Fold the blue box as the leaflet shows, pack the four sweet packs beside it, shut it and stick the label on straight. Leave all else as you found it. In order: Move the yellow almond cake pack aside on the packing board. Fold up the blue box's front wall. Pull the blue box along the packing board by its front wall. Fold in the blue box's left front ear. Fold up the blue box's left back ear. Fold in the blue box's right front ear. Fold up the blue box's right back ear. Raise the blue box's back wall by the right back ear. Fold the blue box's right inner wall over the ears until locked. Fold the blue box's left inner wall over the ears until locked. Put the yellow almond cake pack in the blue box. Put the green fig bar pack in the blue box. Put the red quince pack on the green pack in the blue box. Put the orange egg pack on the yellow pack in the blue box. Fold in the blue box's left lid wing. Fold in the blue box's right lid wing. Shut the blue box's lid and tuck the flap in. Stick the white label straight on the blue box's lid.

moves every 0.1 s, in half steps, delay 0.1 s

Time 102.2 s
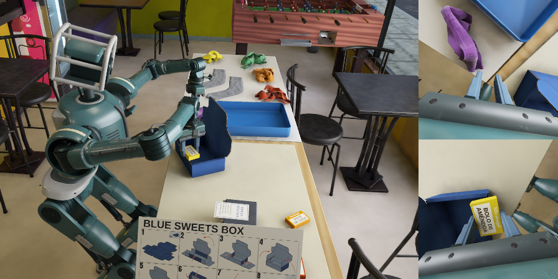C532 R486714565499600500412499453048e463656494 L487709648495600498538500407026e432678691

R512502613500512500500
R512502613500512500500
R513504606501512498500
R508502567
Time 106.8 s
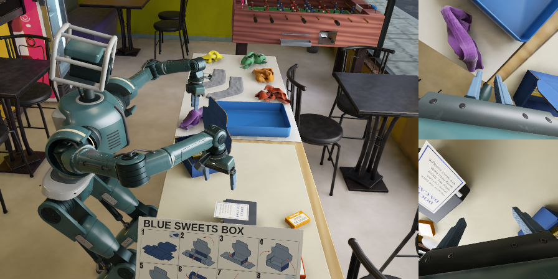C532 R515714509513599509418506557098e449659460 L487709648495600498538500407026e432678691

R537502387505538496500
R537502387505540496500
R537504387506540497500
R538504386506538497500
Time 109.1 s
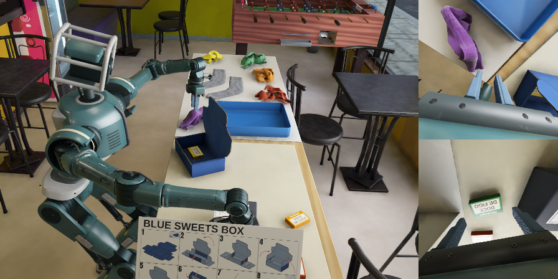C532 R535726444525597505480500598095e448672454 L487709648495600498538500407026e432678691

R504556498500498500497
R504550498
R502532497500500500497
hold
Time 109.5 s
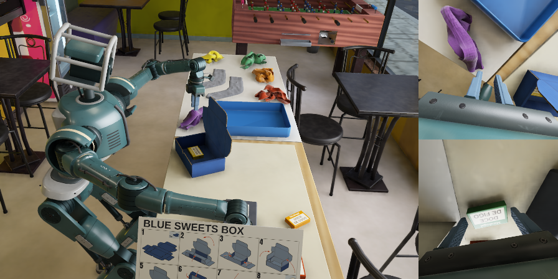C532 R536736443525597505479500598089e449676455 L487709648495600498538500407026e432678691

R500500500500500500497
hold
R500500500500500500497
hold
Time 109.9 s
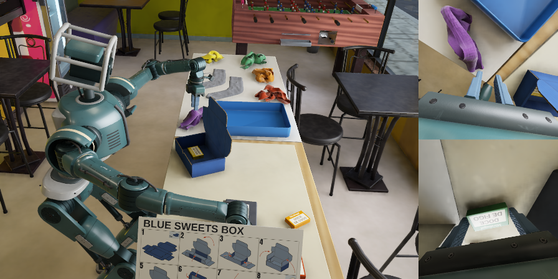C532 R536736443525597505480500598083e449677455 L487709648495600498538500407026e432678691

R500500500500500500497
hold
R500500500500500500497
hold
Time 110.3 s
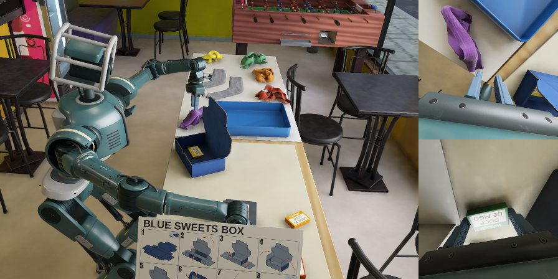C532 R536736443525597505480500598077e449677455 L487709648495600498538500407026e432678691

R501500498500500500497
hold
R500500500500500500497
hold
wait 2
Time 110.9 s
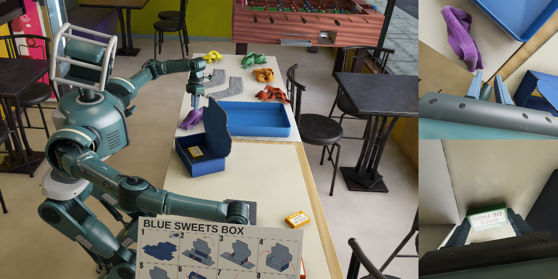C532 R536736443525597505480500598076e449677455 L487709648495600498538500407026e432678691

hold
R495454504
R490410510
R485386519500504500500
R480402535500510500500
R476430562500518500500
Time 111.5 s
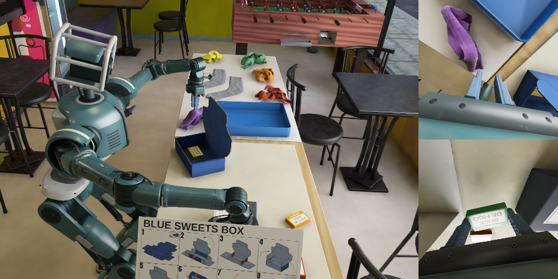C532 R534719446525597505481500598075e445667452 L487709648495600498538500407026e432678691

R470462589500526500500
R469488602500532500500e484470491
R470498605502534501500e494468503
R469504607502534501500e505474512
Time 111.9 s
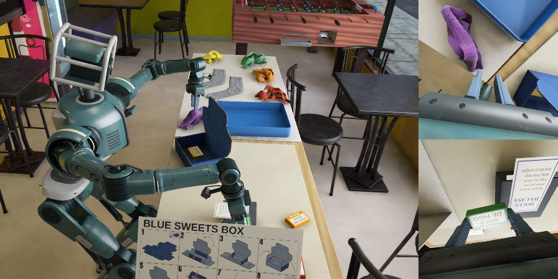C532 R528712464526597499501501600075e441660450 L487709648495600498538500407026e432678691

R468504608502536501500
R468504608502536501500
R469502607502534501500
R469502607500534500500
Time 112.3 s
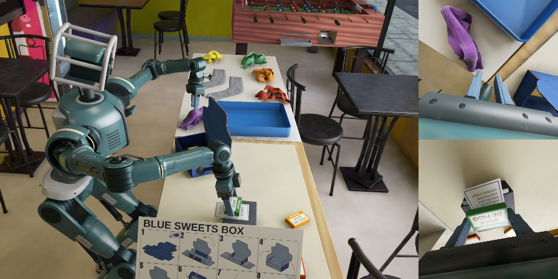C532 R522713486525597494525500597075e444656454 L487709648495600498538500407026e432678691

R469504607500534500500
R469504607502534501500
R468502608502536501500e533476567
R469502607502536501500e532476573
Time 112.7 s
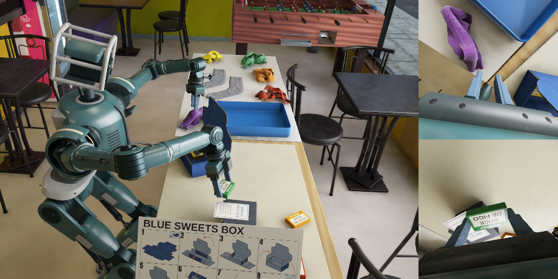C532 R516713508523597488548500588075e451652466 L487709648495600498538500407026e432678691

R469502607500534500500
R467502606500534500500
R467502606502534501500
R468502608502534501500
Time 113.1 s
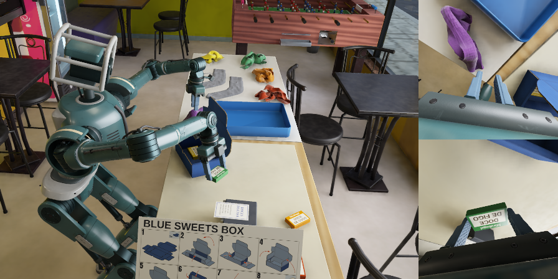C532 R510714531519597482568500573075e457649483 L487709648495600498538500407026e432678691

R469504607500534500500
R467504606500534500500
R467504606502534501500
R467502606502534501500
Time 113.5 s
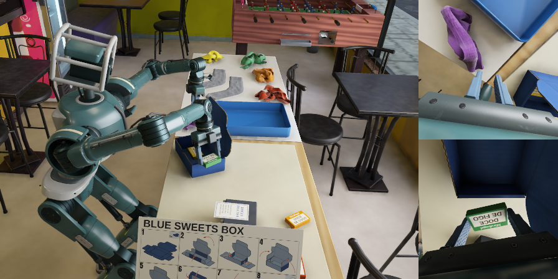C532 R504714553514597478584500555075e461649503 L487709648495600498538500407026e432678691

R470502601500532500500
R481502565500520500500
R493502524
R500500500
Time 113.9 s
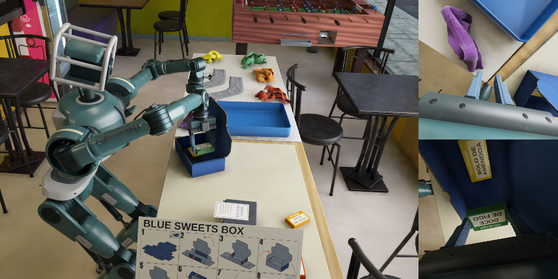C532 R499715570510597476592500539075e460651517 L487709649495600498538500407026e432678691

hold
R500506500
R500536496
R499570493
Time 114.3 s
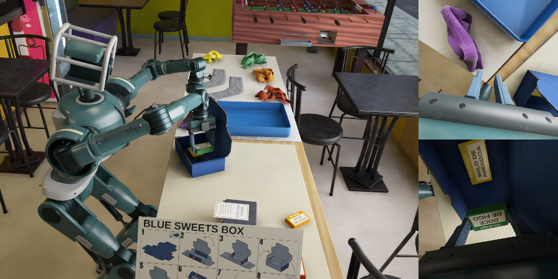C532 R499716570510597477592500539075e461652516 L487709648495600498538500407026e432678691

R500586496500502500500
R500580500
R497560501
R498538499
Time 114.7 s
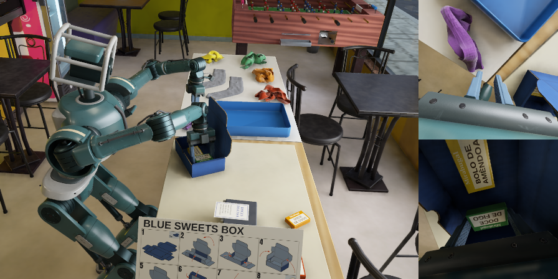C532 R499732569509597476593500538075e463660517 L487709648495600498538500407026e432678691

R500516500
hold
hold
R500500500
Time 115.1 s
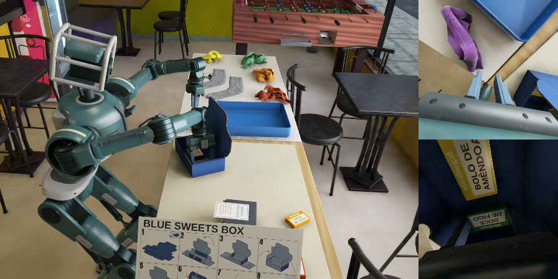C532 R499735569510597476593500538076e463661517 L487709648495600498538500407026e432678691

hold
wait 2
R500500500500500500514
hold
hold
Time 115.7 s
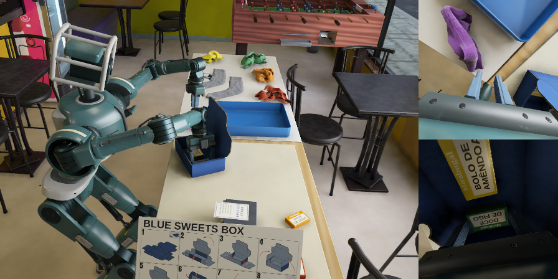C532 R499735569510597476593500538083e463660517 L487709648495600498538500407026e432678691

hold
R500498500
R500464500
R501420498
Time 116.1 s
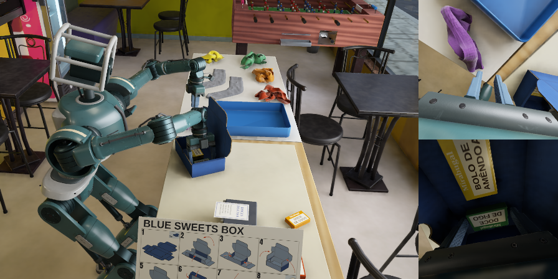C532 R499734569510597476593500538090e463660517 L487709648495600498538500407026e432678691

R500392488500496500500
R497392473502492501500
R491422442502482504500
R487456410503472506508
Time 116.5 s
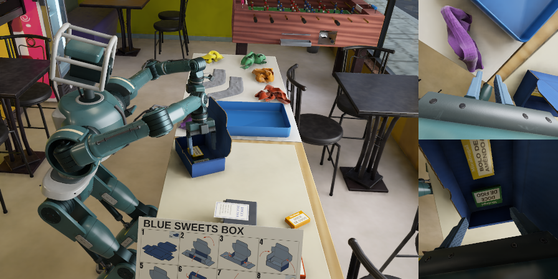C532 R498712563511597478590500544090e460648508 L487709648495600497538500407026e432678691

R485480388503466506500
R484486383503466506500
R484488383504464509500
R484488383504464509500
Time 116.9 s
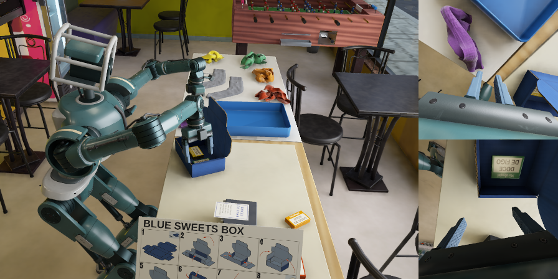C532 R494708540511598484576503565098e456646482 L487709648495600497538500407026e432678691

R483490384503466506500
R483488384503466506500
R483488384502464508500
R483488384502464508500
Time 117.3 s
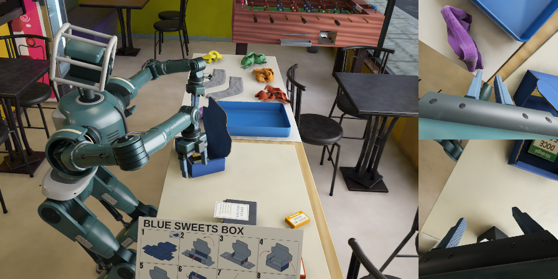C532 R490706516509599489557504582098e445649459 L487709648495600497538500407026e432678691

R483488384503466506500e428520416
R483488384505466507500e426520423
R483488384505464507500
R482488382502464508500
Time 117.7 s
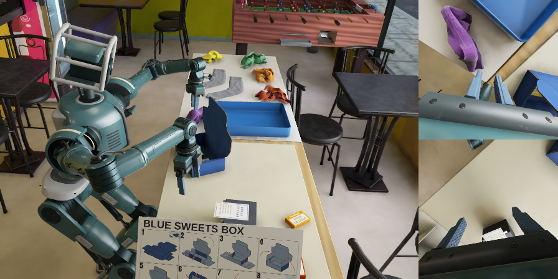C532 R487704495507600494538503592098e433652446 L487709648495600497538500407026e432678691

R481488383502464508500
R483486384503464506500
R483486384503464506500
R482488386503466506500
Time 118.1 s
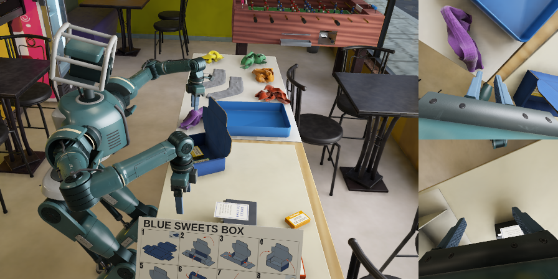C532 R482701468502600499510501599098e416660434 L487709648495600498538500407026e432678691

R487492421501476505500
R495496465
hold
R501500503
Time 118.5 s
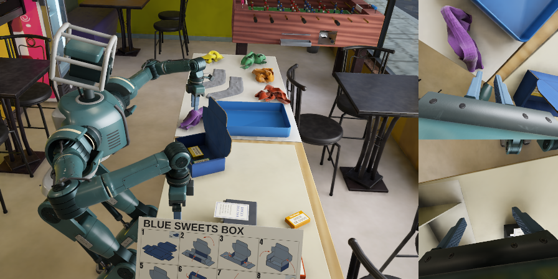C532 R480700457500600500499500600098e412662432 L487709648495600498538500407026e432678691

hold
hold
B500500502
B500500510
B500500522
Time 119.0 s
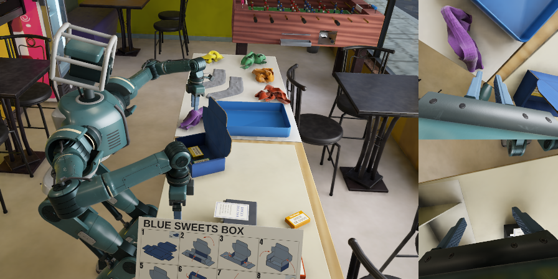C532 R481700458500600500499500600098e414662432 L487709649495600498538500408026e430678691

B500499537
B500499549
B500499560
B501499568
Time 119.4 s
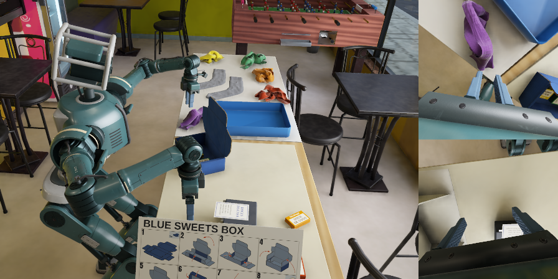C532 R492700469500600500488500599098e431662437 L477709659495600497548500413026e413678696

B501499575
B501499578
B500499579
B500499578
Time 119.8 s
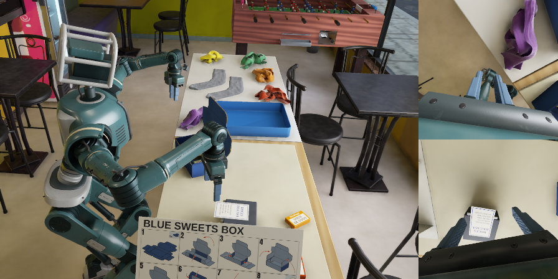C532 R510700494500600500467500594098e457662450 L454709677496600496566500425026e384678698

B500499574
B500499567
B500499557
B501500547
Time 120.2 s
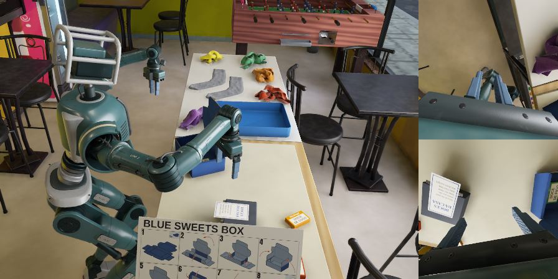C532 R520700518500600500450500587098e474662462 L432709687497600495579500439026e362678696

B501500534
B500500521
hold
hold
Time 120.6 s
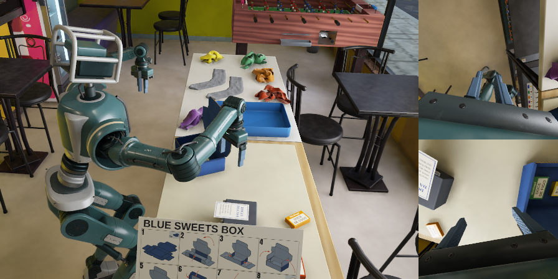C532 R525700533500600500441500581098e485662472 L418709691497600495585499447026e348678693

hold
hold
hold
R522508457501508494500
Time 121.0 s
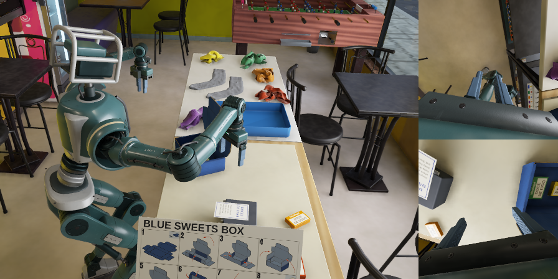C532 R524700533500600500441500581098e484662472 L418709691497600495585500447026e348678693

R545514413505518487500
R557518388506524485500
R556518389505522482500
R557518392505522482500
